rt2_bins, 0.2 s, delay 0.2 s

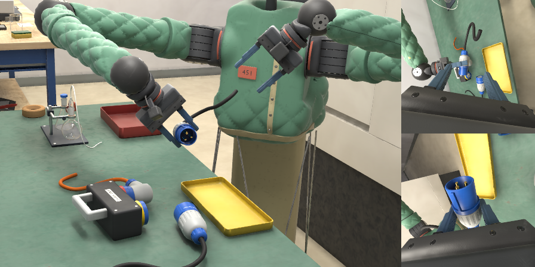R 750 -60 175, -42 52 -74, 46 -58 -67, 48. L 666 75 318, 13 -68 -72, -5 72 -69, 70. Camera 2065 371 651, -91 -27 -32, -30 95 4

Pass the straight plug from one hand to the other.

0 129 135 142 151 139 118 165 132 125 127 108 125 130 93
